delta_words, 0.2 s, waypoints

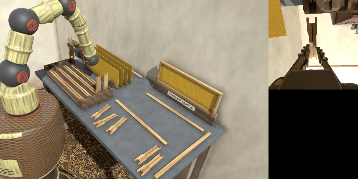R -390 685 1478, -64 2 76, -76 0 -64, 26. Base. Camera 895, 5 58 82, 100 -8 0

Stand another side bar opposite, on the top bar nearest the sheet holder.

R left 8 down 40 away 3 tipaway 1 close 11 B500500500
